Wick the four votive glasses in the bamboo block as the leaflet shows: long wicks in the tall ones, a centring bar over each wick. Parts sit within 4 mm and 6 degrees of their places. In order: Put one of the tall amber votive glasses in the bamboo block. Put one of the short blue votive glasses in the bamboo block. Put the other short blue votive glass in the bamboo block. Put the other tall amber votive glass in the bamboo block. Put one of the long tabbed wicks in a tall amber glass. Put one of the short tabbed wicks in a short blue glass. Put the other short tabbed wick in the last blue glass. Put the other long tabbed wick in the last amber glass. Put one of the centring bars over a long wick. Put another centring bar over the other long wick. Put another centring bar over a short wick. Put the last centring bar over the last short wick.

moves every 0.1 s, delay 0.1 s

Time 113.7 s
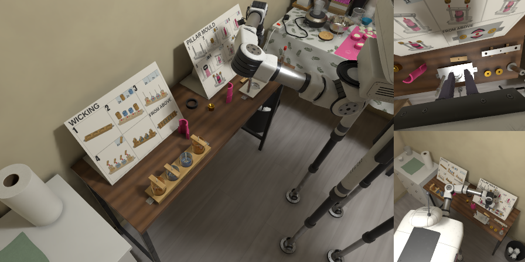C552 R562702520500600500561500579022e539638433

hold
R499506498500500500540
R499514497500500500540
R499523498500500500540
R500529499500500500540
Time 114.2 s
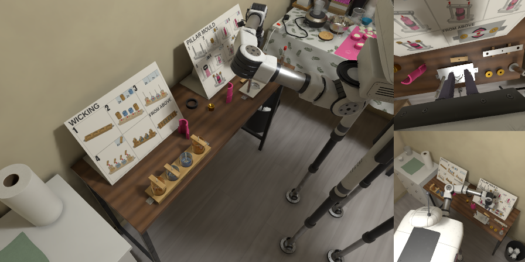C552 R561706519500600500561500579026e538640432

R500531500500500500540
R500531500500500500535
R500531500
R500528500
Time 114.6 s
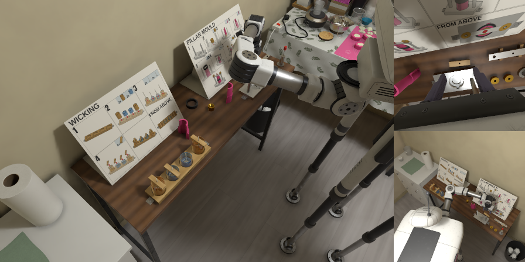C552 R562719519500600499561500579062e537646433

R500521500
R500513500
R500506500
R500502500
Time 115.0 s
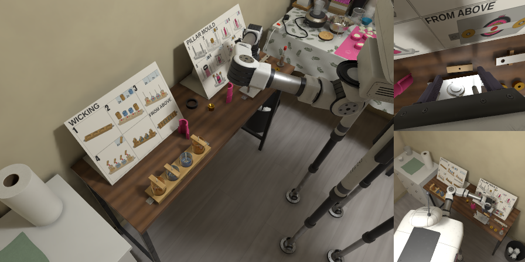C552 R562727519500600500561500579083e536650434

hold
hold
hold
R500507500
R500514500
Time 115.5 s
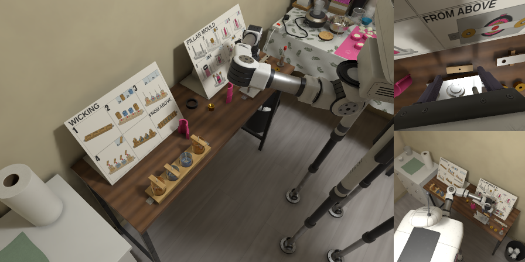C552 R562729519500600500561500579083e536650434

R500516500500501500500
R500514500
R500512500
R500509500
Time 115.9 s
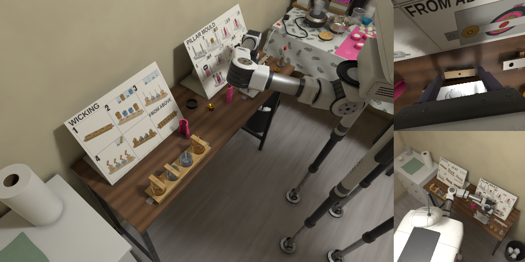C552 R562735519500600500562500578083e536654435

R500505500
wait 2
R500500500500500500460
R500500500500500500460
R500500500500500500460
hold
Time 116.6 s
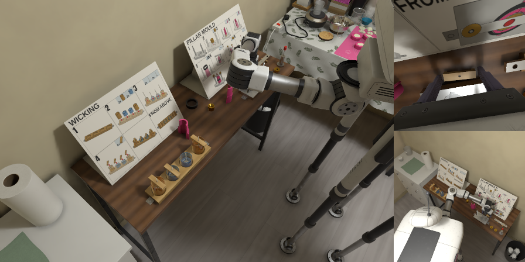C552 R562736519500600500562500579082e536654435

R500500500500500500460
R500500500500500500490
R500499500500500500490
R500493500500500500490
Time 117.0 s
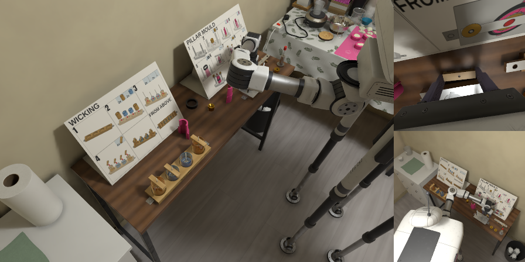C552 R562736519500600500562500579070e536654435

R500485500
R500475500
R500467500
R501461500
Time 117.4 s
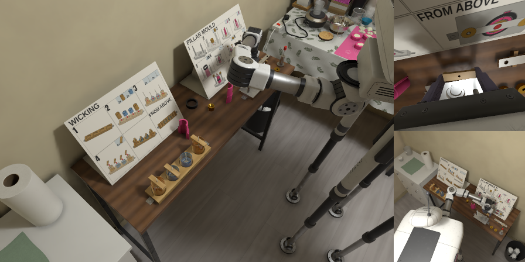C552 R562726519500600500562500579070e536649434

R501458500
R500458500
R500461500e503486496
R499469498e503488496
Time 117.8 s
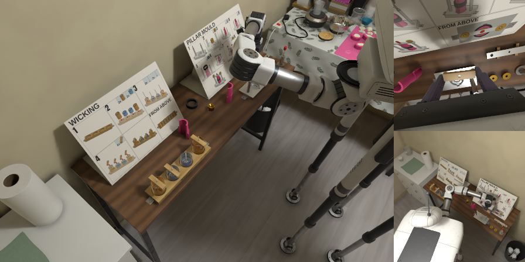C552 R562708519500600500562500579070e538641432

R496479494e502490493
R491487485500497500500e499494482
R485492474500494500500
R478494464500490500500
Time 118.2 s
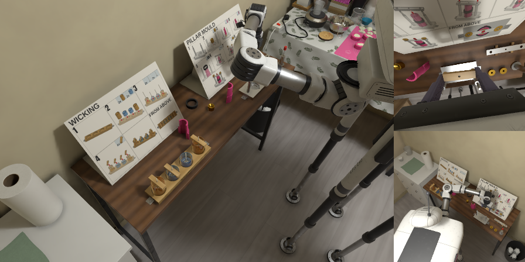C552 R558701513500600500558500581070e538637424

R474495457500486500500
R473497454500483500500
R473498453499483500500
R473498453499483500500
